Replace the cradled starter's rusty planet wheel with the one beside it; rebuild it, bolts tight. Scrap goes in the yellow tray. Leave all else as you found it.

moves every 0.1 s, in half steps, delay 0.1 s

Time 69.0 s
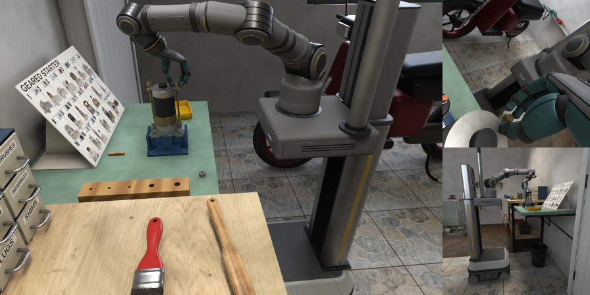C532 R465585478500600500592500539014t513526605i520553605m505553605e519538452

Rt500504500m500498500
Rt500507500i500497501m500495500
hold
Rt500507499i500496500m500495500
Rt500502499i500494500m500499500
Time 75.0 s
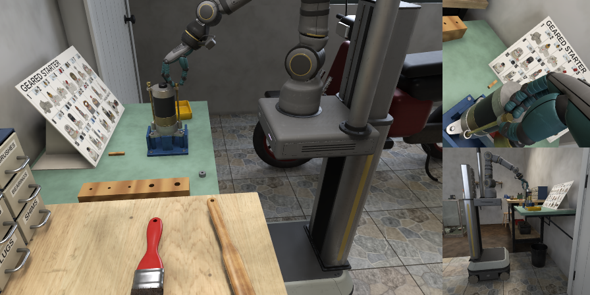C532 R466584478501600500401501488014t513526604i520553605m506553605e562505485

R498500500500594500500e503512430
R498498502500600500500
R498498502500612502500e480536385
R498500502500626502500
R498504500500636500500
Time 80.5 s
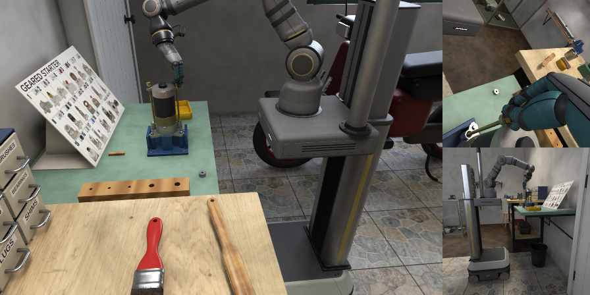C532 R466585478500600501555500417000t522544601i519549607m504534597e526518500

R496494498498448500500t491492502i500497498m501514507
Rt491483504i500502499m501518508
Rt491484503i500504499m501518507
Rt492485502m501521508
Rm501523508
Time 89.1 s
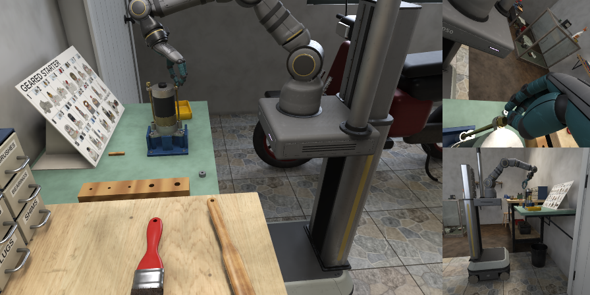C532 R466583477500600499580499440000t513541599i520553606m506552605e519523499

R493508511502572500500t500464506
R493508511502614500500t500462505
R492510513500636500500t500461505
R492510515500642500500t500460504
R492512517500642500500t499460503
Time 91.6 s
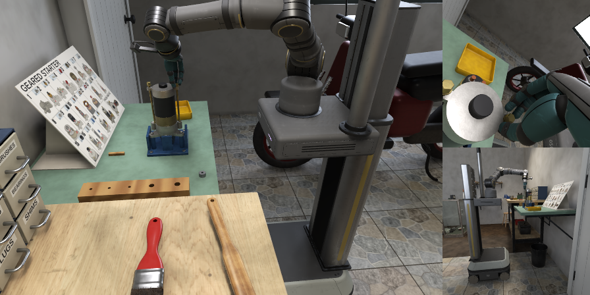C532 R465585478500600500536500593015t512525604i520553606m505552605e536532443

R500498504500606498500t503500501e420532545
R500498504500588498500e445500558
R500498504500556500500
hold
Rt502500500
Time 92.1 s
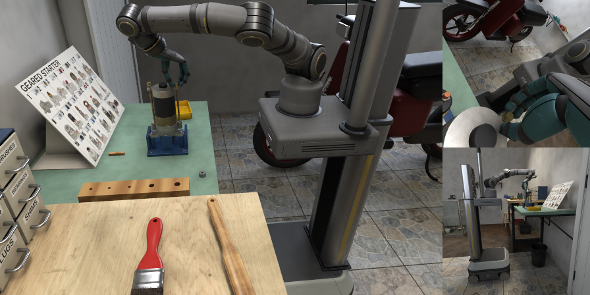C532 R465585478501600500591499541014t512526604i520553606m505552605e519538452

hold
Rt502500500
Rt502500500
Rt501505500i500494499m500496500
hold
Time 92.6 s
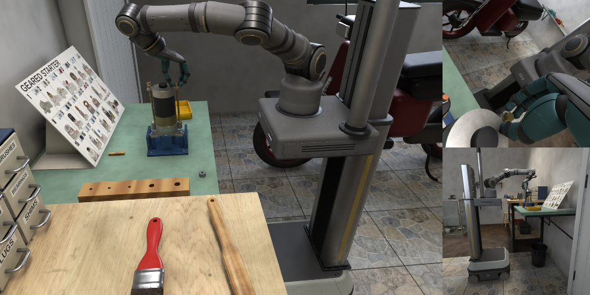C532 R465585478500600500593499538014t512526604i520553606m505552605e519538453

R498498504i500494500m500495500
Rt500505500i500499500m500501500
Rt500505500i500501500m500501500
Rt500501500i500498500m500499500
R500500502t501505498i499495499m500495498
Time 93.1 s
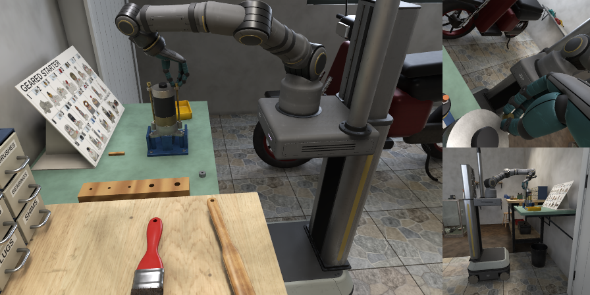C532 R465585478500600500593499538006t513531605i520549606m505551605e518538453

Rt501509496i499492498m500492497
Rt502513495i498492497m499491496
Rm499492497
R498498502498478500500
R498498502498436502500e541474479
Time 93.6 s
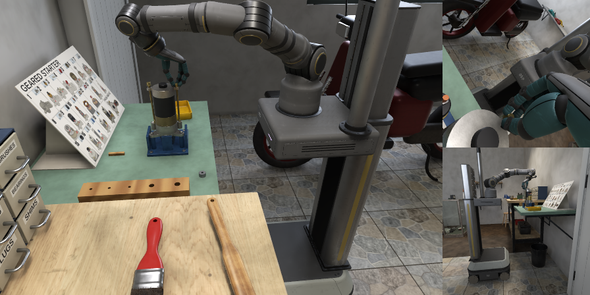C532 R465585478500600500592499538003t513532604i520546605m505549605e519538453

R500498502500396502500
R500498502500376502500
R500498502502370500500t498512495e603436482
R500498502500368500500
R500498502500368500500t495512495
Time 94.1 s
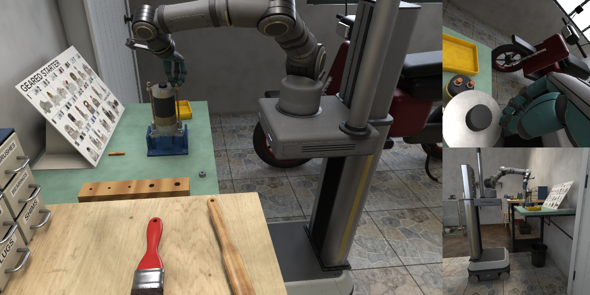C532 R465585478500600499544501590001t517533604i519545605m504548605e534529447

R500496502500368500500e602418559
R502496502502370500500t495511496i500498499m500492496
R502496504502372502500t495510496i500497499
R502498504500376500500
R502502502498380498500t494510496m500494497e545460608
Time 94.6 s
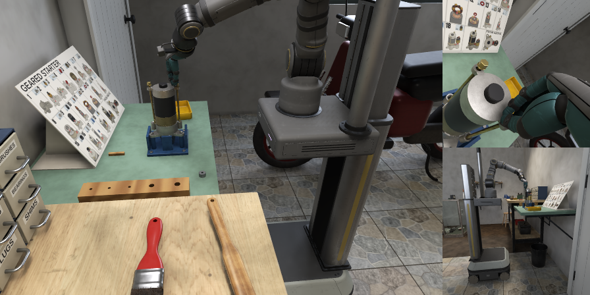C532 R465584478500600500445500584000t516534604i519543604m505548605e556511461

R503508504500386498500t498508497i499497499m500497499
R503506506500398500500
R503506508500408500500t497504499i499498499m500499500
R501506508500414500500t496502499i500498499
R501506508500416498500
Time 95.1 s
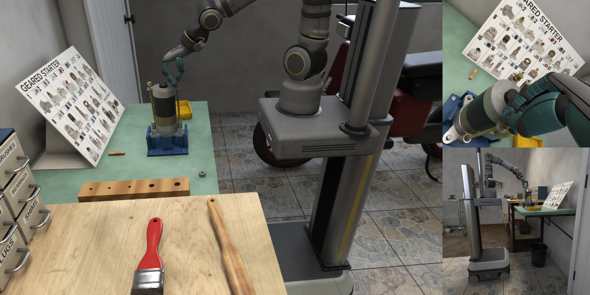C532 R465584477500600500401500513000t518537603i520545605m505545603e563505480

R501504508500414498500
R499504510500410500500
R497502510498396500500
R497502510498382500500t494499501
R495500509498372500500t494500501
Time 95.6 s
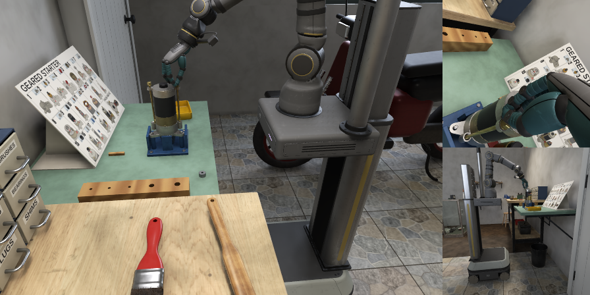C532 R465584477501600501417501445000t519539602i521547605m505545604e556505488

R495500509498370502500t494501500i498494498
R495500511498370502500m500499500
R495502511498370500500t494501500i498493498e400550544
R495502509500370500500t495502499i498492497m500498499
R495504509500378498500t496502499i498491497m500498499
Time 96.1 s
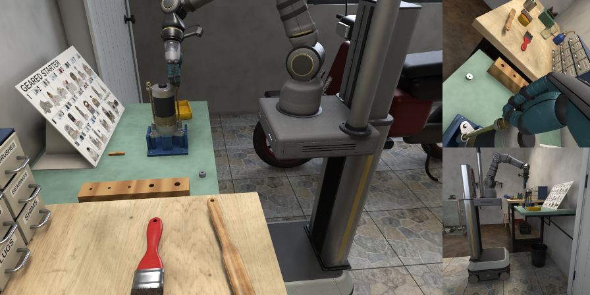C532 R466583477500600500503500400000t518542601i521548606m505544604e535512498

R495502507500416498500t497502499i498490497m500497499
R495500505t498502499
R497500506500490500500
hold
hold
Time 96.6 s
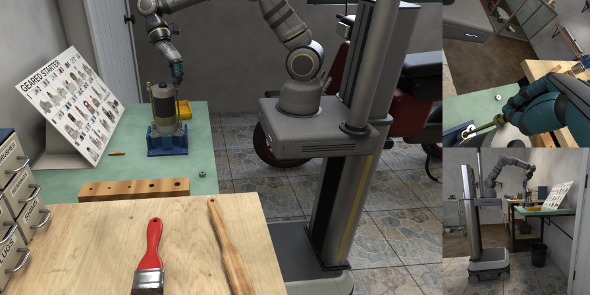C532 R465583478500600500557500418000t515542601i521547606m505541603e523520500

hold
Rt499499501i498495498m500502501
Rt498490503i499501499m500508502
Rt498485503i499505499m501511502
Rt498483504i499505500
Rt498482504i500504500
Rt498483503i500503500
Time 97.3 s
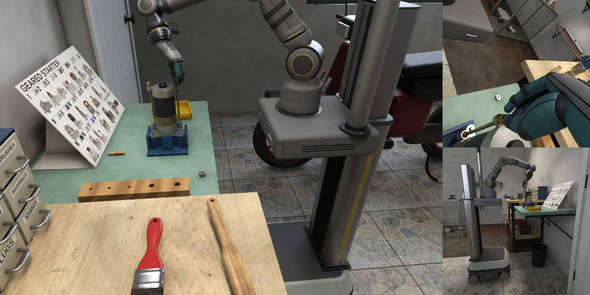C532 R465583478500600500558500418007t513532603i520551605m506551605e524519500

Rt499496501
R500498502500508500500t500501500
R500500500500546500500t500504499
R500500500500590500500
R500500502500622500500
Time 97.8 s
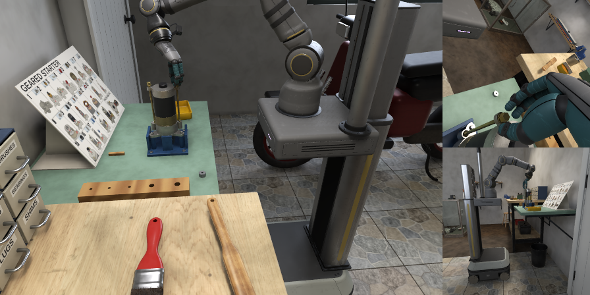C532 R465584478500600500544500410015t512525605i520553605m506552605e525518500

R500500502500632500500
R500502502500632500500
R500502502500632500500
R500502502500632500500
R500502502500628502500
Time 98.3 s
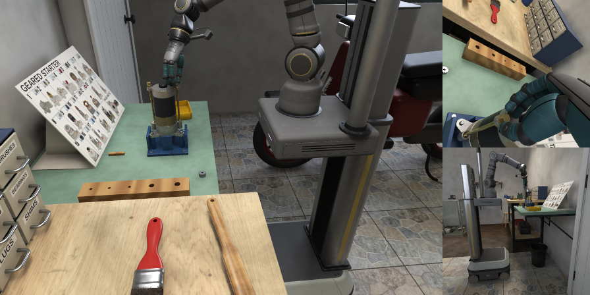C532 R465584478501600500445501417014t512526604i520553605m506552605e546508494

R500502502500614502500
R500500502500600502500
R498500500500586500500
R496500500500558502500
R496500500500530502500
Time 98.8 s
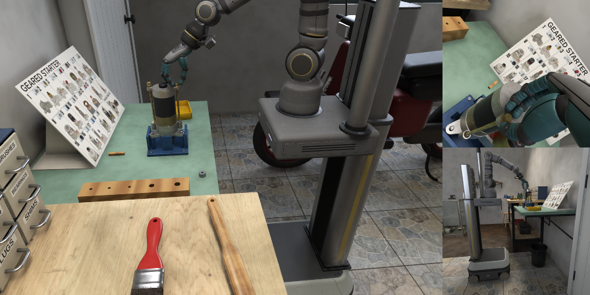C532 R465585478501600500401501484014t512526604i520553605m506552605e561505485

hold
hold
hold
hold
hold
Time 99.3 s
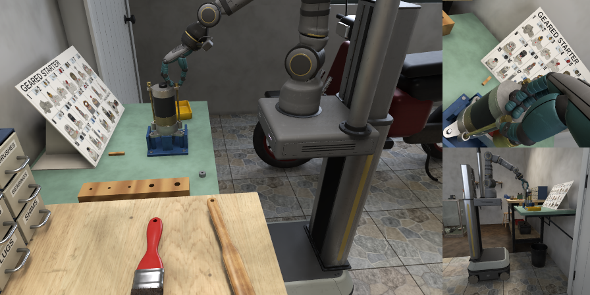C532 R465584478500600500400500492014t512526604i520553605m506552605e562505484

hold
R498500500
hold
hold
R498500502
hold
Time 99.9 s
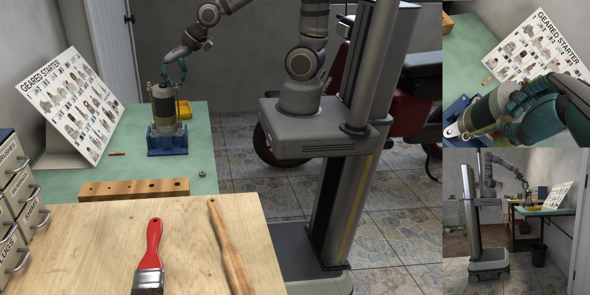C532 R465584478500600500400500492014t512526604i520553605m506552605e562505484

hold
hold
R502500500m499501500
R504500500t500501500i500498500m499498500
Rt500504500i500495500m500496500
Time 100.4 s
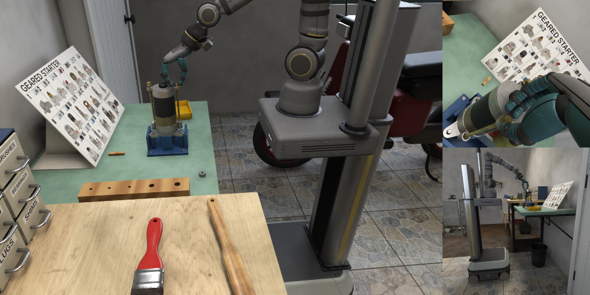C532 R465584478500600500400500492014t512526604i520553605m506552605e562505484

hold
Ri500495500m500496500
Rt500504500i500495500m500495500
Rt500499500i500495500m499500500
Ri500494500m500501500
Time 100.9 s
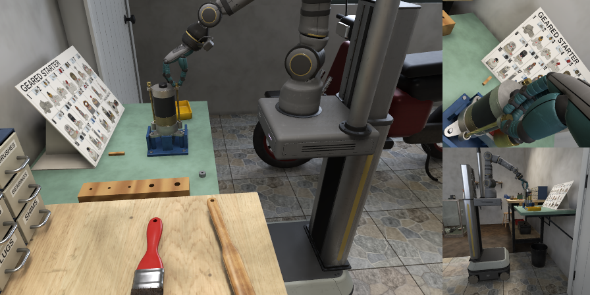C532 R466584478500600500400500492006t512529604i520547605m505548605e563505484

Rt501504499i499498499m500498499
Rt501510497i498497498m500495498
Rt501509498i498498498
Rt501509497i499498497m500495498
R500498502t501509497
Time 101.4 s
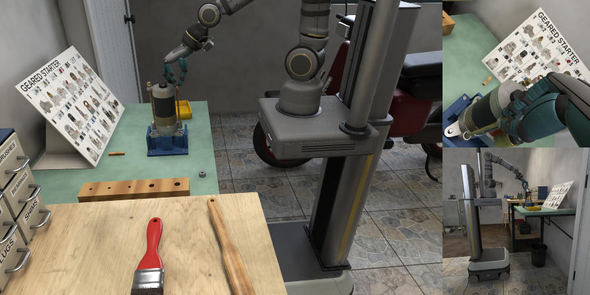C532 R466584478500600500400500492003t512530604i519543606m505547605e563505484

R500498502500494498500i499497497
R500498502500468498500
R500498502500438498500i499496499
R498498502498414500500
R498498500498394500500t500509497i499495498m499494497
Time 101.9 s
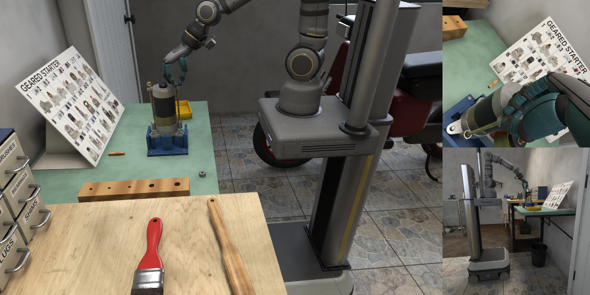C532 R466584478501600501403501474003t513530604i520545605m506547605e561505486

R498496500498378502500t498508498i499495498m499495498
R498498500500368502500
R498498502500366502500t497509497m500495497
R498498502500366500500t496511496m500494497e398538544
R498498502500368500500t495512495m500494497
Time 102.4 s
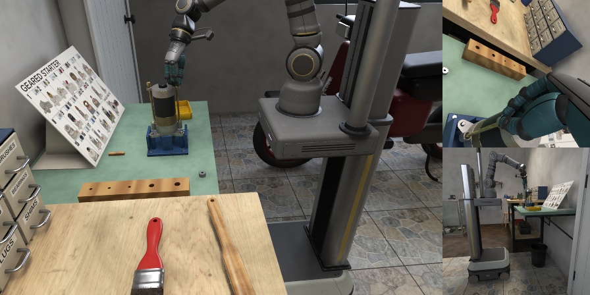C532 R466584478500600500463500407002t517531604i519543604m505546605e544508493

R498500502500368500500t494512495
R496500502500378500500
R496500500500418500500t493510496m500494497
R496500500t498507498i499497499m500495498
R498502500502490500500t501507498i499496499
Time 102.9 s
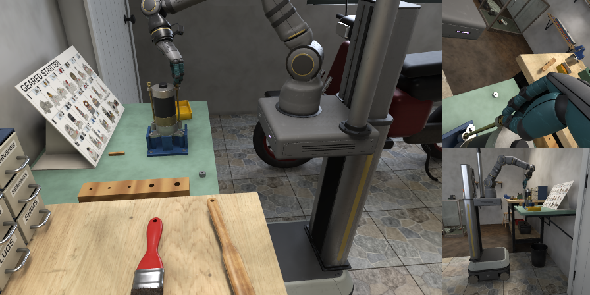C532 R466583478500600499554499416000t513535602i519543604m505544604e525518499

Rm500496498
hold
Rt501507497i499496498
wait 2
Rt501505498i499498499m500499499
Rt500498500i500503500m500503500
Rt500492502i501508501m501508501
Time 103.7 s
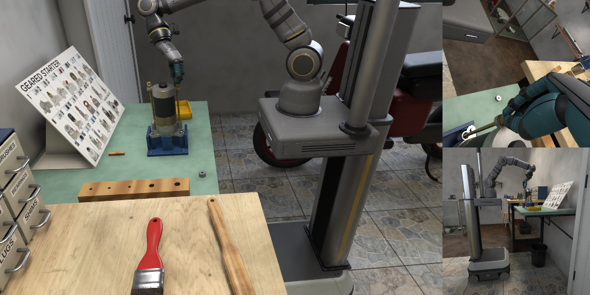C532 R466583478500600500557500418000t513536603i519544604m505544604e524519499

Rt500490502i501509501m501509501
Rt500489502i501509501
Rt500489502i500504500
Rt500491501i500501500
R500500500500502500500t500499500
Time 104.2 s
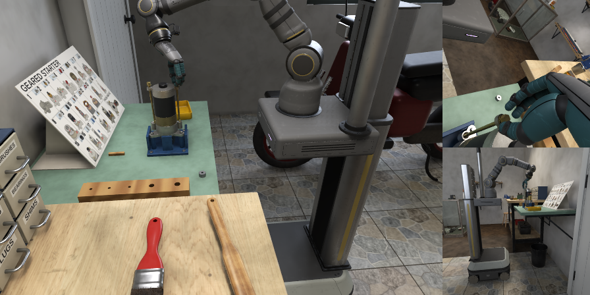C532 R465584478500600500557500418016t513525604i520553605m506553605e524519499

R500500500500534500500t500502500
R500500500500578500500
R502500502500614500500
R502500502500630500500
R500502502500632500500
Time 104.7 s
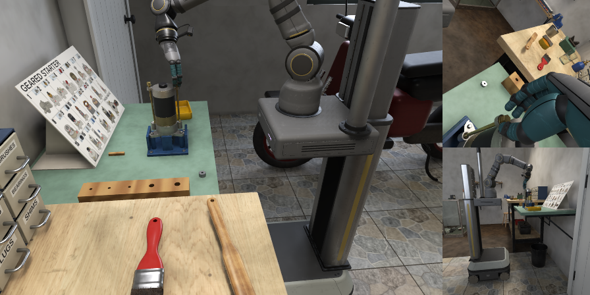C532 R466584478500600500511500401015t513525604i520553605m506553605e531514499

R500502502500632500500
R500502502500632500500
R500500502500630500500
R500500502502618500500
R498500502502602502500
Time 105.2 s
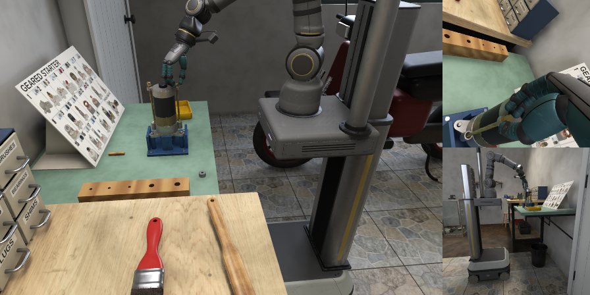C532 R466584478501600500420501440015t513526604i520553605m506553605e554506490

R498500500500590502500
R496500500500568502500
R496500500498540502500
hold
hold
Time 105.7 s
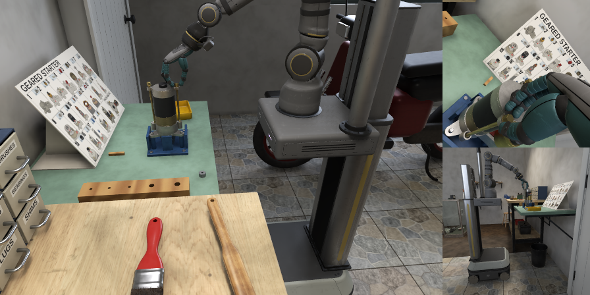C532 R466585478500600500400500491015t513526604i520553605m506553605e562505484

hold
R500500502t500503500i500497500m500498500
R502500500t500505500i500495500m500496500
R502498500i500495500
R502496500500494500500t500505500i500495500m500496500
R500498502500468498500t500505500i500495500m499500500
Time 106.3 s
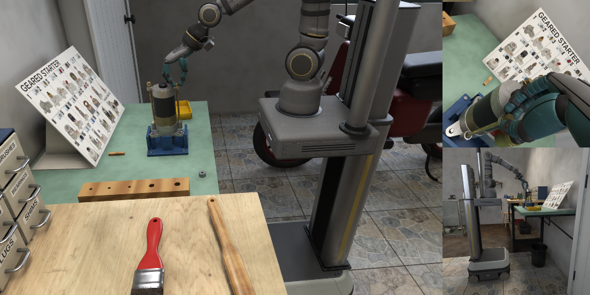C532 R466584478500600500400500491008t513529605i520549605m506550605e563505484

R500498502500438498500t500503500i500494500
R498500502500414500500t500502499i499498499m499498499
R498498500500394502500t500506497i498497498m500494498
R496498500500378502500t500511495i498496497m500492497
R496498502500368500500t500513495i499496498m500492497
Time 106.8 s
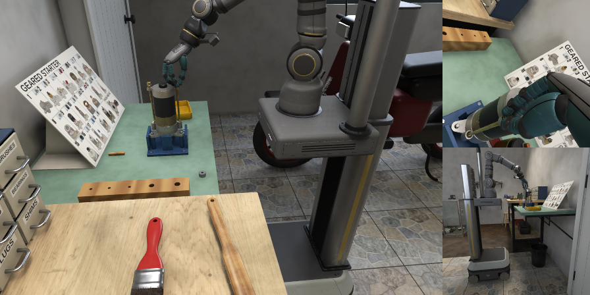C532 R466584478501600500416501446003t513532604i520544605m505550605e557505488

R498498502500366500500
R498500502500366500500i500498499e396538540
R498500502498368500500t498512496i499497499
R496502502498368500500
R496502502500378500500t497510496
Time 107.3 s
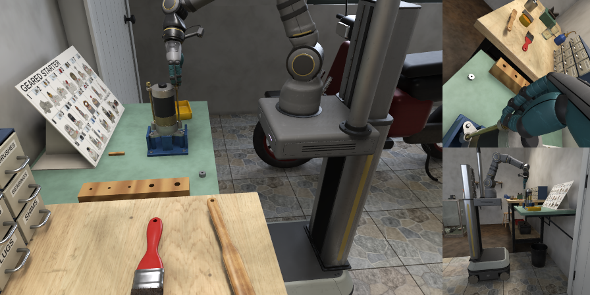C532 R466584478500600500504500400000t517535603i520544604m505546604e535512496

R496500500500418500500i499495498
R496500500502460500500
Rt494504499i499496499m500500501
R496500500t494502499i499497499m500501501
hold
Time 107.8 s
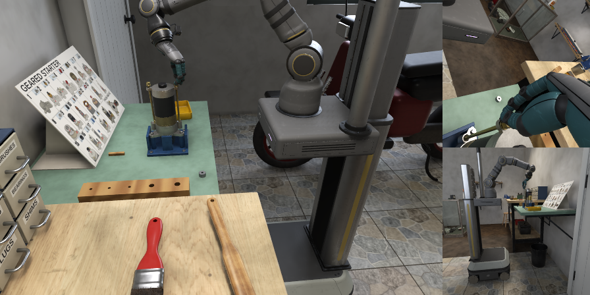C532 R467584478500600500558500418000t519537603i520545605m505544603e524518498

hold
hold
hold
hold
Rt494498500i500500499m500502500
Rt494493501i500505500m500506501
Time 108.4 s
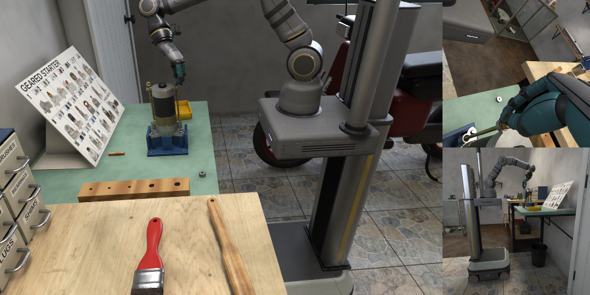C532 R467584478500600500558500418000t519536603i520545605m505545604e524518498

Rt494489501i500507500m500508501
Rt493489501
Rt494491501i500504500
R498498502500510500500t495493501
R498486502500538500500t499498500
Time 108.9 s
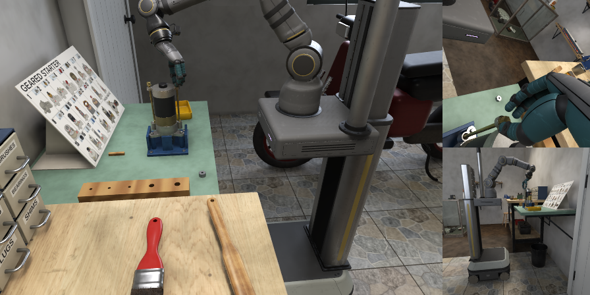C532 R466584478500600500558500418015t512525604i520552605m505553605e524519498

R498476502500566500500t501497500i500505500m500504500
R496478502500580500500t501493500i500510500m500510500
R494484501500582500500t501487500i500515500m500515500
R490492501500580500500t501483500i500518500m500518500
R490494501500580500500t500481500i500519500m500518500
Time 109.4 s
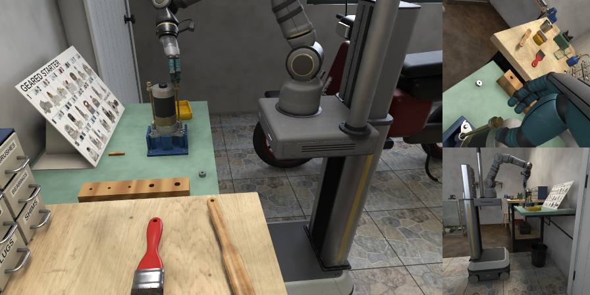C532 R465580478500600500509500400036t512515605i520564605m505564605e533513497

R490496501500580500500t500481500i500519500m500518500
R490498501500578500500t500483499i500516499m500516500
R490498499500578500500
R488498499500578500500
R486498500500578500500i500501500
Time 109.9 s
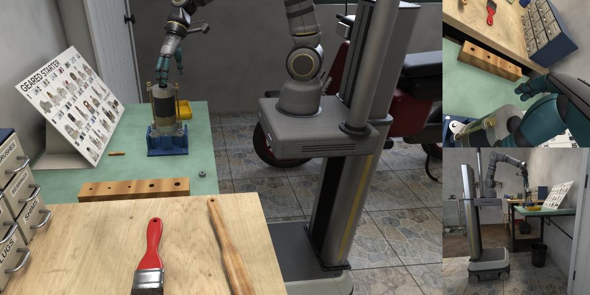C532 R463579478500600500448500414081t513491604i520588604m505588605e546507493

R486500500500578500500
R486500500500578502500
R486500498500578500500
R488500499500578500500
R488500499500578500500
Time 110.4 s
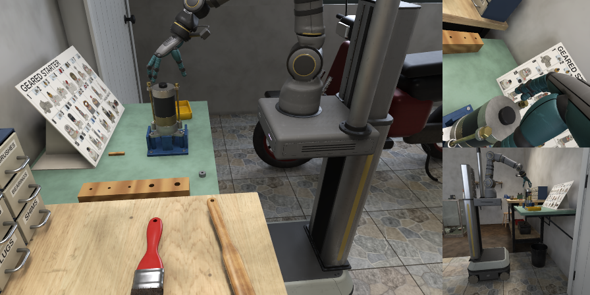C532 R460579477501600500408501461081t513490603i520588605m505588605e555505489

R490498499500578500500
R490498497500580500500
R488500499500580502500
R486500500500580502500
R486498502500580502500
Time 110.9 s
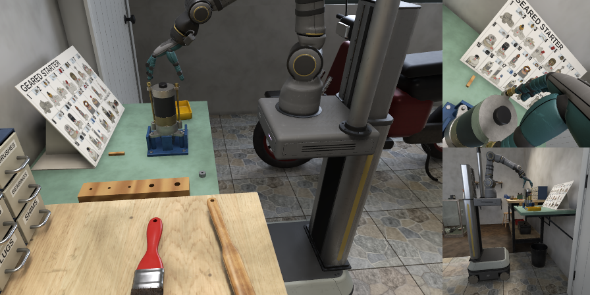C532 R458580477501600500402501521081t513490603i520588605m505588605e556505487

R488498503502580502500
R488500501502580502500
R488500501500572502500
R492500501500548500500
hold
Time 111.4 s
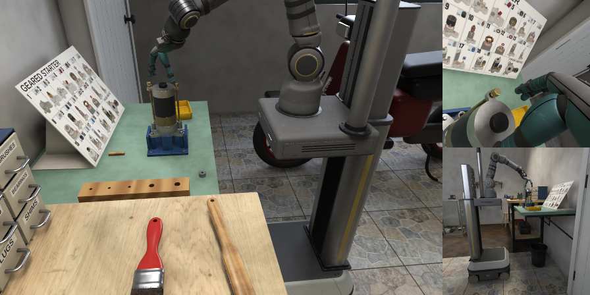C532 R455580477500600500431500573081t513490603i520588605m505588605e546507487

hold
hold
R500514500
R500528502
R500538502
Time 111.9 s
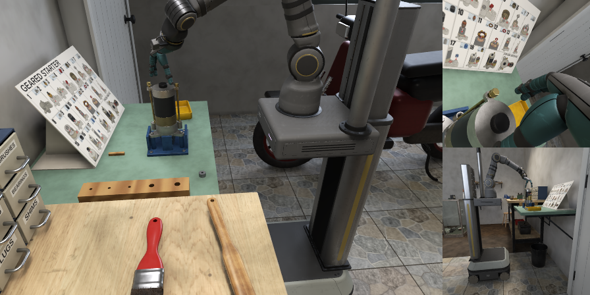C532 R455581477500600500435500576081t513490603i520588605m505588605e543508487

R502538502
R502538500
R500534502
R500522502
hold
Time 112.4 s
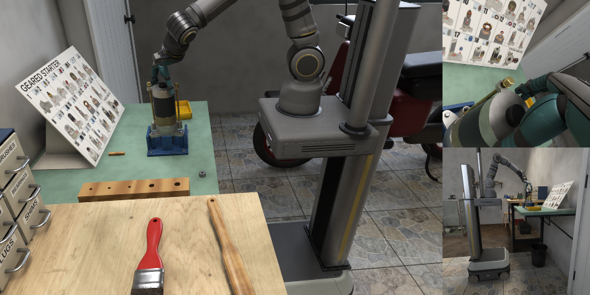C532 R455589477500600500435500576081t513490603i520588605m505588605e540509487

hold
R498500500t500502501i500497501m500497500
Rt500504501i500495501m500495500
hold
Rt500505501i500496500m500495500
Ri500496499m500495500
